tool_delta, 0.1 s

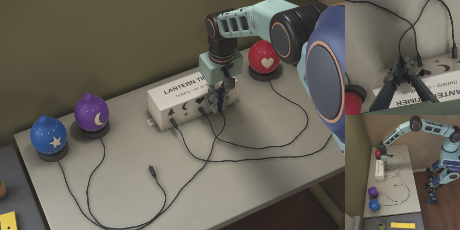R 87 1085 1018, -2 100 4, -90 0 -44, 10. Base. Camera 1133, -2 74 67, 100 3 0

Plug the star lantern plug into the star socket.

R478500498500493500490
